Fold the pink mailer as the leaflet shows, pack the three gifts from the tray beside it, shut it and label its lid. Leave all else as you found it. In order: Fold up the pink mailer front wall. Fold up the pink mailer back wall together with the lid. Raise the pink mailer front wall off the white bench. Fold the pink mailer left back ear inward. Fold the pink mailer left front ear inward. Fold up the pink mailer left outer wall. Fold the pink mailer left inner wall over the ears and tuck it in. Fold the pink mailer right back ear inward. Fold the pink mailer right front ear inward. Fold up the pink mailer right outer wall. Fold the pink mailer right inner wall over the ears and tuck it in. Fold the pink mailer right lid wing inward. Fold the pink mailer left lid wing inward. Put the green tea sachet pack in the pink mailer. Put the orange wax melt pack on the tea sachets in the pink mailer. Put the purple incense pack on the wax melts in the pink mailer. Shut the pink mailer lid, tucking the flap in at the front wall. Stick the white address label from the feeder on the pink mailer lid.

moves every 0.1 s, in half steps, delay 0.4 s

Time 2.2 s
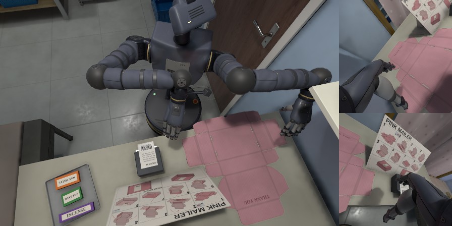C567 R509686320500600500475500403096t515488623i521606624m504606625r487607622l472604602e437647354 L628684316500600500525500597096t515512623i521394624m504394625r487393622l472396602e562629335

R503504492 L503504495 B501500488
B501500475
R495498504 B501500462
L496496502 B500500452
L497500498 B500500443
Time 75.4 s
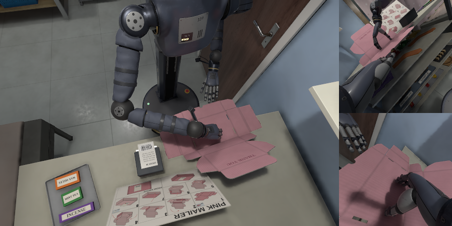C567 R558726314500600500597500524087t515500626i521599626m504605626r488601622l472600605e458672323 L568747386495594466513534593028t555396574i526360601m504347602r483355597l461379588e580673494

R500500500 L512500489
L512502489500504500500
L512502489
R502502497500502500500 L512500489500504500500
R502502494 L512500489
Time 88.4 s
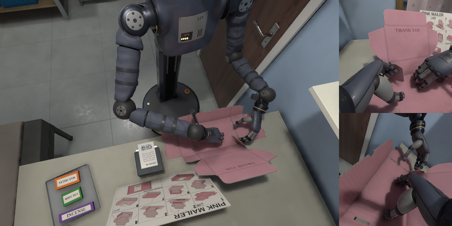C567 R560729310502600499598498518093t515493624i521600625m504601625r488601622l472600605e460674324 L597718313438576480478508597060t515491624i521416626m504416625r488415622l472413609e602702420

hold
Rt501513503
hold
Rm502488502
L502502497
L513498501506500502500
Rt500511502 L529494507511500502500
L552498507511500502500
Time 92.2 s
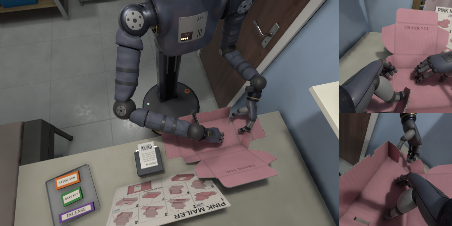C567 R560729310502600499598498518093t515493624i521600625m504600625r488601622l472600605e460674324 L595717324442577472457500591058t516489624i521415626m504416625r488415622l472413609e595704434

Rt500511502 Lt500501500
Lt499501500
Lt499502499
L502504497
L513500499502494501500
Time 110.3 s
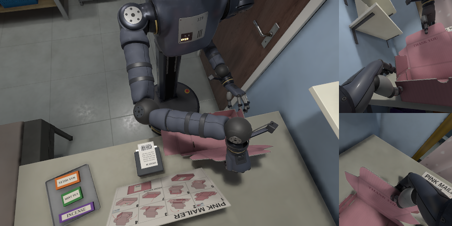C567 R569670275513595528527524407000t515539624i520552625m504551625r487549621l473550609e486650311 L593711341507561421451571550027t516466622i520427625m504421624r488412622l472411609e554693466

Lr500503500l500503500e506500502
R501502498500502500500 Lm500501501r500503500l500503500e509500504
Le514502504
Lt500501501l500502500e522502507
Lm500501500r500501500e534504510
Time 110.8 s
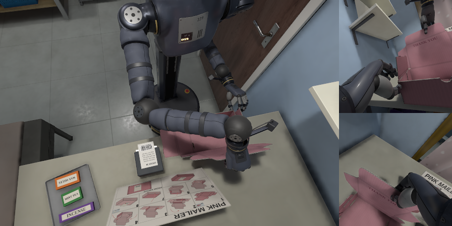C567 R569669275513595528527524407000t515539624i519552625m504551625r488549621l473550609e486650311 L593711341507561421451571550029t515472623i521429625m504426624r488430622l472428609e554693466

Lt500501500e554506516
Le576506518
Lt500501500e590504515
Le596502510
R500502504 L499500497498500499500t500502500i500499500m500499500r500499500l500499501e582500503
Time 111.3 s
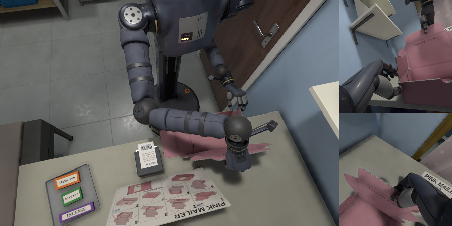C567 R569669275514595528527524407000t515539624i519552625m504551625r488550621l473550609e486650311 L593711341508561421451571551031t515474624i521429625m504427625r488433622l472431609e561693468

R497500515497500498500t501529486i500487494r500496498 L499500497495500497500t500508501i500493501m500493501r500491501l501495501e543502497
R495498523494500498500 L499500494492500495500t500507500i500495500m500497500r500492500l500492500e513504494
R493498526492500497500 L498502492488500492500t500514500i500488500m500490500r500489500l500483499e515504491
R494498527489502498500 L498502492487500491500t501505499i500497499m500498499r500494499l500493499
R495498526489502498500 L498504492487500491500t501510500i501491500m500493500r500490499l500491499
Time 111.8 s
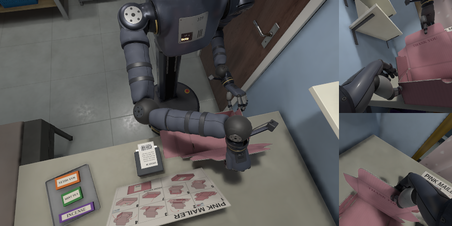C567 R569669276514595528527523406000t515539624i519552625m504551625r488550621l473550609e485650311 L593711341508560421451572550034t515476624i521428626m504427625r488432622l472430610e581694471

R498500522492500497500 L500502493488500492500t502507500i501493499
R499502513 L499500494493500496500t502507500i501493499r500495500l500496500e510504492
hold
hold
Lt501499500
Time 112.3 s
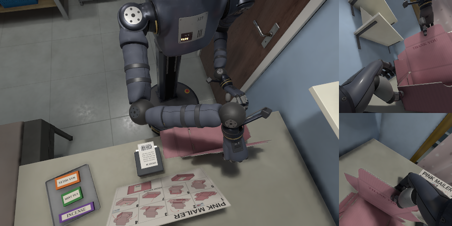C567 R567668282516597519527514405000t515539624i519552625m504551625r488550621l473550609e480653311 L593711339512550414457580541060t514491624i521416626m504417625r488417621l472414609e589695468

L499500497498496499500t501498501i500502501m500501500r500504500l500503500
R501504498502504501500 L496502495495488490500t500491501i500506501m500502500r500506500l500506500
R499504497502506501500 L493502493492478478500t500490500
R499504494502506501500 L490502489492474476500
R499504494502504501500 L489502488493476474500t501494500i500504500m500502500r500502500l500501500e472518465
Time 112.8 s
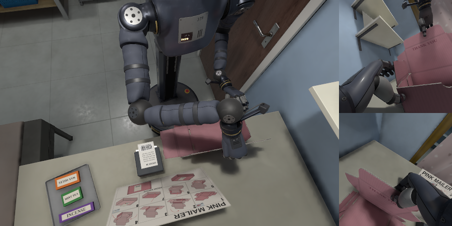C567 R567667283517597518528513405000t515539624i519552625m504551625r488550621l473550609e480653311 L593711338513549414458581539068t515496624i521411625m504415626r488414622l472412609e588695467

L487502491501482469500t501493500i500505500m500503500r500498500l500497500e495514471
L487502494507486467500t502492499i500506499m500504499r500503500l500503500e508510477
L487502494510488466500t502490499i500507499m500504499r500504500l500505500e510508480
L487502494511488464500t501489499i500508500m500504500r500506500l500506500e509506479
L487504494513488465500t501488499i501508500m500505500r500505500l500504500e502506482
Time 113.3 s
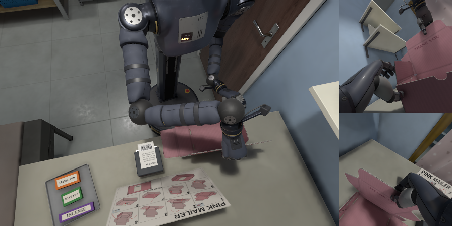C567 R566667282517597518524514404000t514539624i519552624m504551625r488550621l473550609e481653311 L592711337538539416468591528057t514488624i521417626m504417626r488420622l472418609e581699460

L487506494513490465500t501491499r500504500l500503500e503508481
L487508494513490465500t501495500m500503500r500504500l500504500e510508480
R501504503 L490508494512492467500t501498500e517506480
R500504512497502498500i501488495m501492496 L492508495515504474500t501501500i500503500m499500500r500499500l501500500e527498496
R497502519492502497500 L495508497519514481500t500504500i500501500m500498500r500496500l500496500
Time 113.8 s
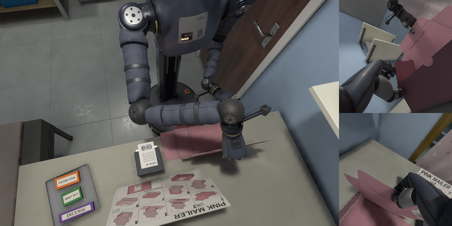C567 R566667282517597518524514404000t514539624i519551624m504551625r488550621l473550609e481653311 L589711336558532425493594535041t514479624i520422625m504424625r488426622l472424609e583701456

R497502524491500499500 L497508498521520485500t500505501i501499500r500495500l500495500
R499502521494500498500 L498506499521524490500i501500500m500499500r500497500l500497500
R499502516494502498500 L499506497524526496500i501501500r500499500
R500504512 L500504496526526500500t501498500i501501500r500503500l500503500
R498502511496500500500 L501504498527526503500t501493499i501503500m500501500r500505500l500505500
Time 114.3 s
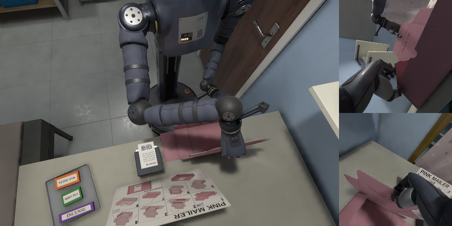C567 R566667285518597514524509403000t514539624i520551625m504551625r487550621l473550609e479654312 L587713335562528427518586548042t515480624i520423626m504424625r488425622l472423609e589700456

R499502509497500498500 L501504498527526503500t501490499i501505500m500502500
R500502507 L500504496524522503500t501490498i500506499
R501502506498502499500 L502504497524518503500t500504501i501503500r500498500l500497500e480498516
R500502504 L499498497521516504500t500505501m500501500l500498500
R500502507498500499500 L499496497518516505500t500506501i501503500e551490490
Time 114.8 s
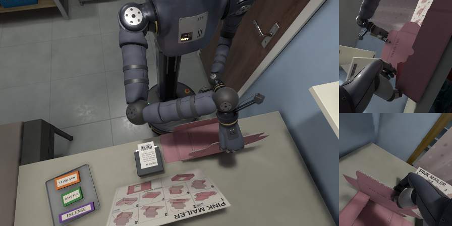C567 R565667288519598509524504403000t514539624i520551624m504551625r487551621l473551609e478656312 L587714335546543422530575559039t515478624i520423626m504425625r488428622l472426609e597696462

R501502506498500499500i500490495r501496498 L500500496518514505500t500502500
R502502504 L502506497519512503500
R502502501500502500500
Li501502500
R499502502
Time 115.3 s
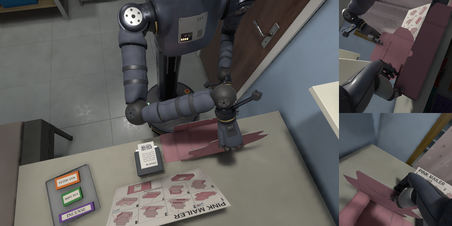C567 R565667290520598507524502403000t514539624i520551624m504551625r488551621l473551609e477656312 L586714334531561427538563568038t515480625i521427626m504427625r488426622l472425609e606693462

hold
Le491504503
R501502498500500500500 Le469510511
Le451514516
R500502500 Li500502499e448514514
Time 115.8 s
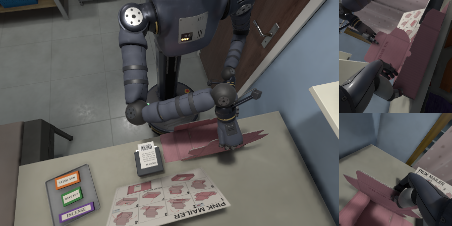C567 R565667291520598507524502403000t514539624i520551624m504551625r488551621l473551609e477656312 L586715334529564429540559570038t515480624i521427626m504427625r488426622l472425609e613691459

Le452512512
Le459510509
Le462508507
Le465508506
Le473506504
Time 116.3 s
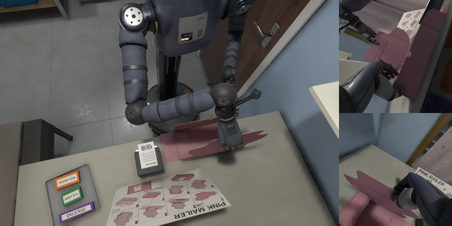C567 R565667290520598506524501403000t514539624i520551624m504551625r488551621l473551609e477656312 L586715334528564429540559570038t515480624i521427625m504427625r488426622l472425609e602694462

Li500501500
hold
Ri501490496m501491495r500497499
hold
Li500501501
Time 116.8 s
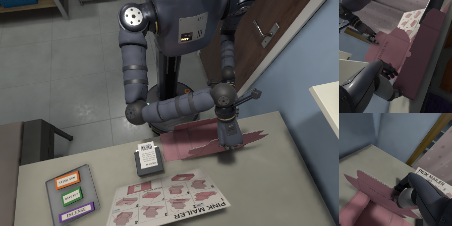C567 R565667291520598506524501403000t514539624i520551624m504551625r488551621l473551609e477656312 L586715334528564429540560570038t515480624i521427625m504427625r488426622l472425609e595696464

R501502498i499492497m500492496 L501502498507504500500t500496499i500501500r500505500l500505500
R500502496498500499500 L502502494517510499500t500492499i500502500m500501500
R502502494497500498500 L503502492522514500500
R501504491496502500500 L503504492524516499500m500501500
R500504493496502500500 L503504495520512499500t500496499i500504499m500502500r500502500l500502500
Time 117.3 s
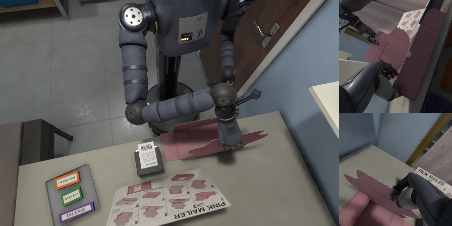C567 R565667290520598506524501403000t515539624i522552625m505551624r487551621l473551609e477656312 L586715334528565429540559570038t515480624i521427626m504427625r488427622l472425609e597696463

R500504496498500499500 L502504497510506499500t500495499m500502500r500502500
Lm500502500r500502500
Lt500498500
Lt500501500i500501500
Rt502529486i498490496 Lt500502500m500499500e488504504
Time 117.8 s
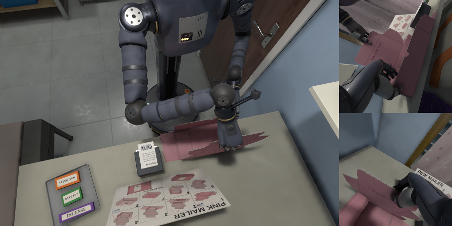C567 R565667289520598503524498403000t515539624i522552625m505551625r487551621l473551609e476657312 L587716333522576439548546575030t515473623i521428625m504429625r488432622l472431609e618691454

Lt500503500e466514512
Li501500500e448522514
Lt500504501r500495500l500495500e444524514
Li501500501e441522510
Le438520508
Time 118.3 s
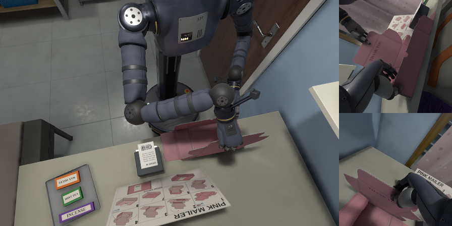C567 R565667289521598503524498403000t515540624i522552625m505551625r487551621l473551609e476657313 L586716333521576439549546574028t515473623i520429625m504430625r488434622l472431609e615692455

Le436518507
Li500501500e434518503
Le433516500
Le453510499
hold
